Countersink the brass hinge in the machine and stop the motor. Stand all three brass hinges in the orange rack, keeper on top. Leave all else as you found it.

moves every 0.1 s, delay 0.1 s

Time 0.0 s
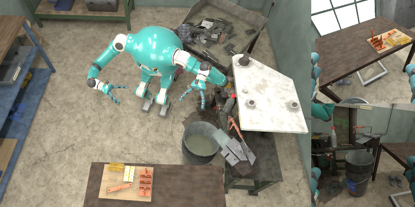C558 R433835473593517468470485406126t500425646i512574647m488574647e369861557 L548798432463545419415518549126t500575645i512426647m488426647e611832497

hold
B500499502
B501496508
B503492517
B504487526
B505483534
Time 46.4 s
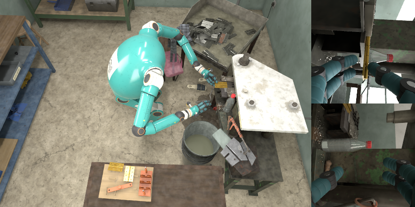C558 R586857461588517545515401507060t500461645i512538647m488537646e466834404 L617886536565509425506400494014t500515645i512484646m488482647e539838626

Lt500495500i500504500m500506500
Lt500495500i500504500m500506500
Lt500495500i500504500m500506500
Lt500500499i500505500m500506500
Li500505500m500506499
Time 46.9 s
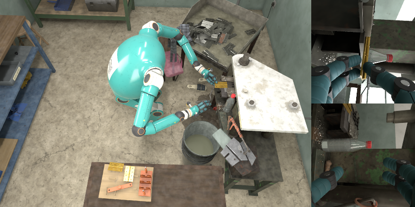C558 R586857461588517545515401507060t500461645i512538647m488537646e466834404 L617885536565509425506400494001t500508646i512490646m488490647e539838626

Li500505500m500500499
Lt500488495i500505497m500507496
Lt500478489i500512493m500514493
Lt500471483i500518489m500521489
Lt500474484i500519489
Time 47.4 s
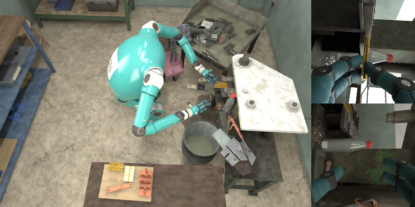C558 R586857461588517545515401507060t500461645i512538647m488537646e466834404 L617885536565509425506400494000t500507645i512493646m488493646e539838626

L498500500
L488497501
L476493502t500475485
L472488503500500502500
L475483502500500505500
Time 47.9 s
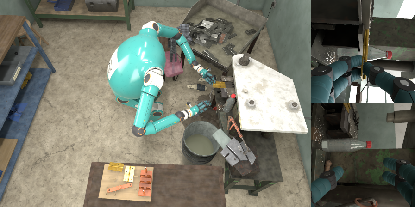C558 R586857461588517545515401507060t500461645i512538647m488537646e467834404 L612884536565509425506400493000t500506644i512493646m488493646e535839630

L481480501501500507500
L484478500500500508500
L486477499500501509500e509474515
L486475500501501511500e524454515
L485471501501501515500e527442513
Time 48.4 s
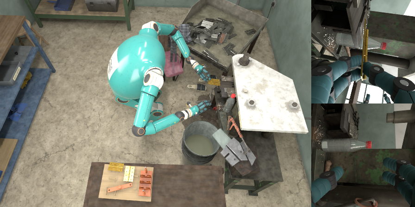C558 R586857461588517545515401507060t500461645i512538647m488537646e466834404 L601874537563519425520402493000t500505644i512493646m488493646e530835640

L483469501501500517500
L484467501501500517500t500476485i500521489
L485470501501500516500
L488474501501500514500
L492483501501500509500
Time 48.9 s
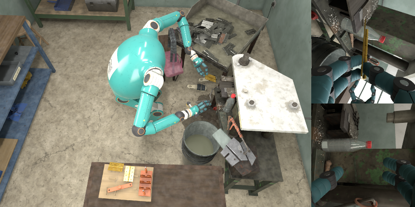C558 R586857461588517545515401507060t500461645i512538647m488537646e466834404 L592857537555537425547412491000t500506644i512493646m488493646e541803645

L497493500501501504500
L500499500
hold
hold
B498498497
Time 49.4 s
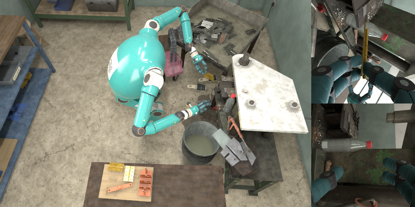C558 R586857461588517545515401507060t500461645i512538647m488537646e466834404 L590853538551543426555417490000t500506644i512493646m488493646e543794645

B493495491
B487490482
B481484474
B475479466
B469476458
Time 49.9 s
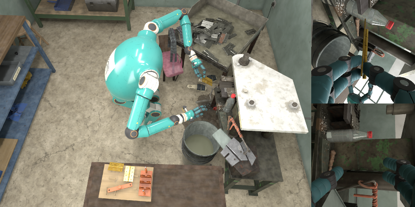C558 R575857447590517539516401506060t500461645i512538647m488537646e456834399 L584853524546543422554417487000t500506644i512493646m488493646e544795636

B465473452
B461470448
B459468445
B457467442
B456467441
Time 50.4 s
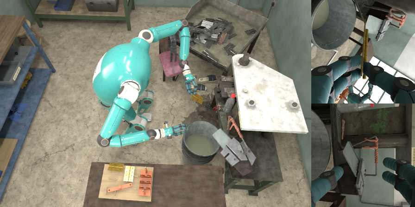C558 R538857410596517521517401503060t500461645i512538647m488537646e413834387 L561853483530543415550417476000t500506644i512493646m488493646e544795603

R500499500 B456468441
B458469444
B461470447
B465472451
B469475457
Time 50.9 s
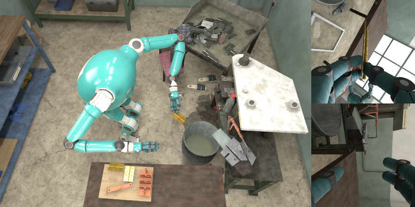C558 R489857379599517499517401499060t500461645i512538647m488537646e361834383 L527853445511543410544417466000t500506644i512493646m488493646e536795566

B473479464
B479484472
B486488480
B492493488
Lt500476486i500522488
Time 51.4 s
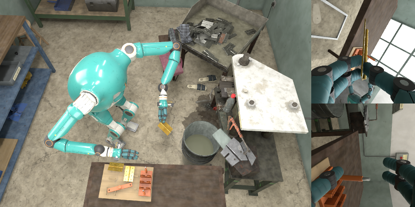C558 R460856367598517488517401498060t500461645i512538647m488537646e331834386 L507853428501543410540417461000t500506644i512493646m488493646e528795544

B499497497
B499493493
B497489487
B495485483
B494481479
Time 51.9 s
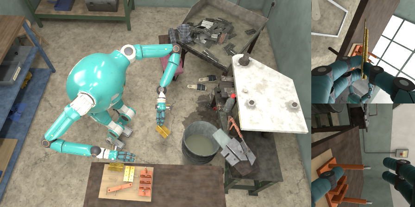C558 R454857362597517485517401497060t500461645i512538647m488537646e326834386 L502853422498543410539417460000t500506645i512493646m488493646e527795539

B493478476
B492475472
B492472469
B491470466
B490468463
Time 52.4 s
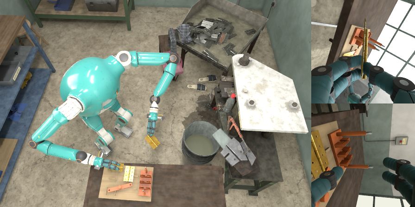C558 R430856347595517475516401495060t500461645i512538647m488537646e306834384 L485853402489543410534417456000t500506645i512493646m488493646e522795517

B489466461
B489464460
B488463459
B488463458
B488463458
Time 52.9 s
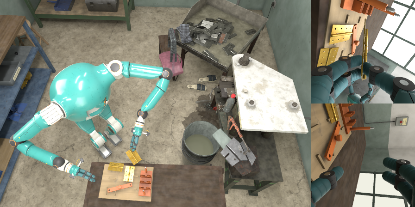C558 R393857330590517461515401493060t500461645i512538647m488537646e277834386 L455853376475543413527417451000t500506645i512493646m488493646e510795484

B488464458
B489464459
B489465461
B490467463
B490469464
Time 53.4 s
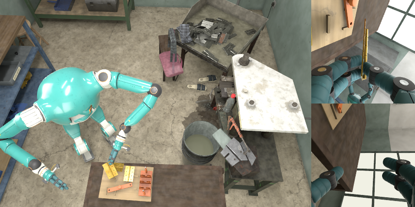C558 R353857319583517447514401490060t500461645i512538647m488537646e246834392 L421853354462543418519417448000t500506645i512493646m488493646e492795452

B491471467
B492473470
B493476474
B494480477
B495484481
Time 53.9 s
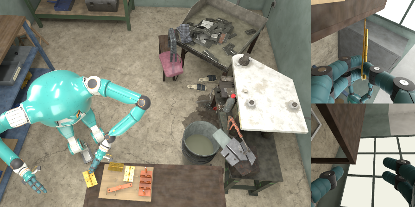C558 R322857314576517438513401489060t500461645i512538647m488537646e224834400 L394853342453543423513417446000t500506645i512493646m488493646e475795430

B496487485
B497491490
B499495494
hold
hold
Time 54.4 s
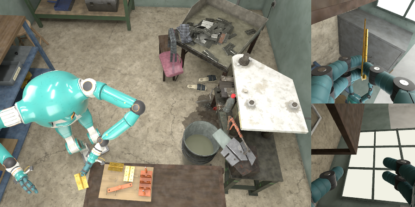C558 R311857314574517434512401488060t500461645i512538647m488537646e215834404 L384853338449543425511417445000t500506645i512493646m488493646e467795421

hold
hold
hold
L500498498505493507500
L500497497511485514500
L499496497514482517500t500477486i500523487m500520490
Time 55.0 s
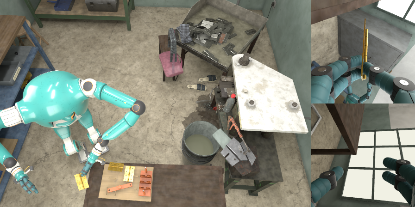C558 R311857314574517434512401488060t500461645i512538647m488537646e215834404 L384853338451543424516419444000t500506645i512493646m488493646e467795421

L499495496515481518500
L500495495516479519500
L501495495517477520500
L502495494518475520500
L503495494519474521500
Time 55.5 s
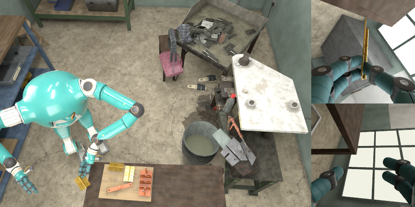C558 R311857314574517434512401488060t500461645i512538647m488537646e215834404 L385851336465551421564452440000t500506645i512493646m488493646e465796417

L506494494521472521500e492492486
L509494493521470521500e491489485
L512494493521468519500
L516495494520467516500
L522495494519466513500
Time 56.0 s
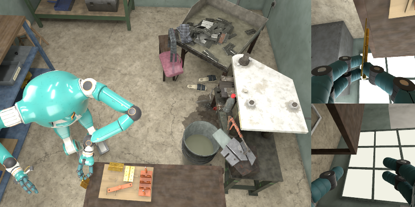C558 R311857314574517434512401488060t500461645i512538647m488537646e215834404 L389848332484570430598502479000t500506645i512493646m488493646e461792410

L526495495517466510500
L531496496514467506500
L535497496511468502500e494490492
L539499497508470498500e496490494
L543499499505471495500e496494495
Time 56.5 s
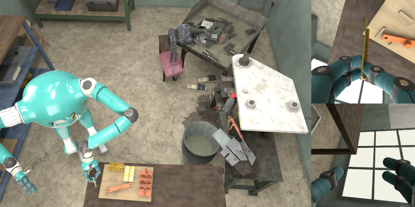C558 R311856314574517434512401488060t500461645i512538647m488537646e215834404 L405846330509587451588515544000t500506645i512493646m488493646e457788405

L545500500503472493500e497497496
L545500499501474491500e496497496
L544502500499477489500e497500496
L542501500497479489500e497502496
L540502502497480489500e497503496
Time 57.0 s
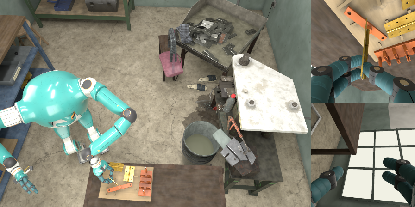C558 R311856314574517434512401489060t500461645i512538647m488537646e215834404 L430846330542585468557503582000t500506645i512493646m488493646e456786403

L538500501496481490500
L536502501496483490500
L534502501497485490500
L531502501496486491500
L527501500496487492500
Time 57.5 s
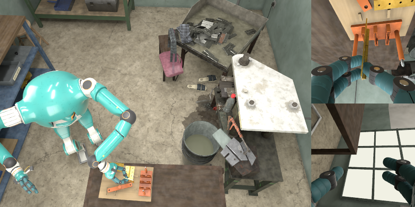C558 R311857314574517434512401488060t500461645i512538647m488537646e215834404 L452847332566573482525500597000t500506645i512493646m488493646e455788401

L517500500498492495500
hold
L500500501
hold
hold
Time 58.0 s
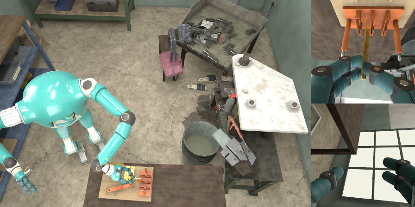C558 R311857314574517434512401488060t500461645i512538647m488537646e215834404 L460847332573567489513502599000t500506645i512493646m488493646e454790400

hold
L511503493
L521506487499499500500
L524509485498499500500e497503497
L521510486498499500500
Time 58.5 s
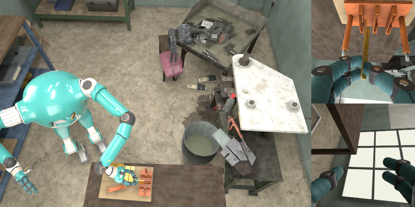C558 R311857314574517434512401488060t500461645i512538647m488537646e215834404 L466849329573567489512503599000t500506645i512493646m488493646e454791400

L514513492
L506516497
L501510499
hold
hold
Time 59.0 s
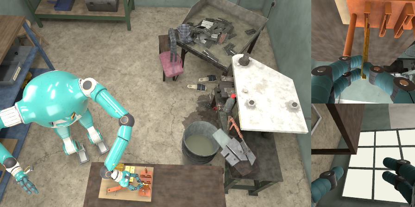C558 R311857314574517434512401488060t500461645i512538647m488537646e215834404 L471856325574567489511505599000t500506645i512493646m488493646e452794399

hold
L501502500500500499500
L501505499499499498500
L501509499
L500512500
L500515500
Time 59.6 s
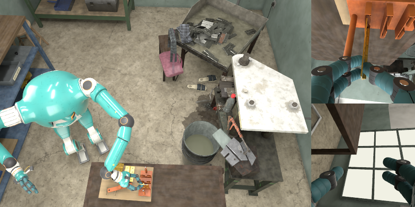C558 R311857314574517434512401488060t500461645i512538647m488537646e215834404 L471858325575565489511505599000t500506645i512493646m488493646e451796398

L500515500
L500513500
L500511501
L500507500
hold
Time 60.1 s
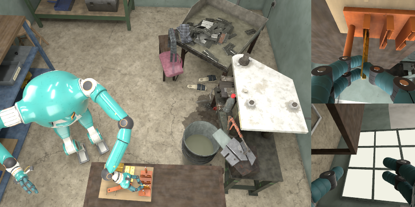C558 R311857314574517434512401488060t500461645i512538647m488537646e215834404 L472865325575565489510505599000t500506645i512493646m488493646e450801398

L499501500
hold
hold
hold
hold
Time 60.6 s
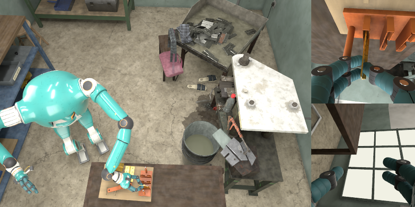C558 R311857314574517434512401488060t500461645i512538647m488537646e215834404 L471866325575565489511505599000t500506645i512493646m488493646e450801397

hold
hold
hold
hold
hold
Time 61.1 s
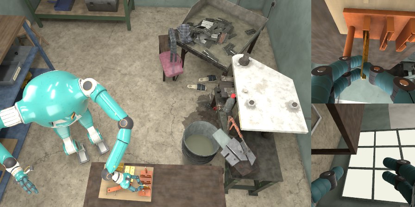C558 R311857314574517434512401488060t500461645i512538647m488537646e215834404 L471866325575565489511505599000t500506645i512493646m488493646e450801397

hold
hold
hold
hold
hold
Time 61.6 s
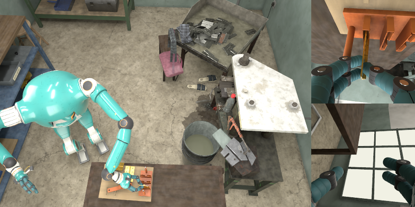C558 R311857314574517434512401488060t500461645i512538647m488537646e215834404 L471866325575565489511505599000t500506645i512493646m488493646e450801397

hold
hold
hold
hold
hold
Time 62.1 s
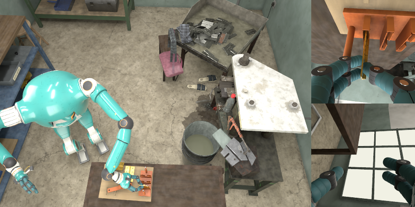C558 R311857314574517434512401488060t500461645i512538647m488537646e215834404 L471866325575565489511505599000t500506645i512493646m488493646e450801397

hold
Lt500487493i500513493m500512495
Lt500499500i500501500m500501500
Lt500501500i500499500m500499500
Lt500502500i500498500m500497500
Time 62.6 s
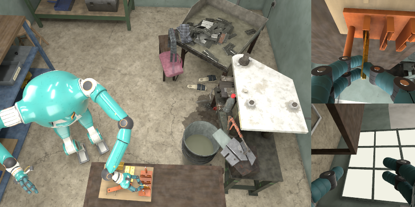C558 R311857314574517434512401488060t500461645i512538647m488537646e215834404 L472866325575565489511505599000t500507645i512493646m488492647e450801397

Lt500503499i500497499m500497499
Lt500506500i500494500m500495500
Lt500506500m500496500
Li500497501
hold
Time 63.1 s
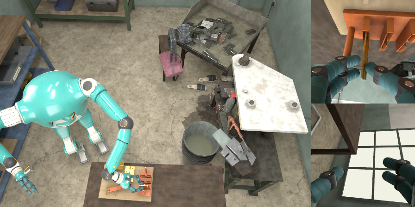C558 R311857314574517434512401488060t500461645i512538647m488537646e215834404 L471866325575565489511505599009t500513645i512487646m488487647e450801397

hold
hold
hold
L495496501
L485487502
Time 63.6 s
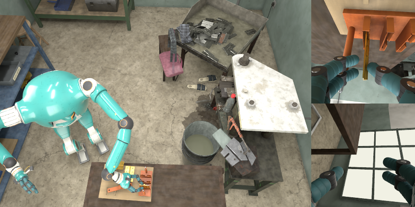C558 R311857314574517434512401488060t500461645i512538647m488537646e215834404 L471866325575565489511505599012t500515645i512486646m488486647e450801397

L478480503e499486496
L476478504
L477479504
L480482503
L485488503
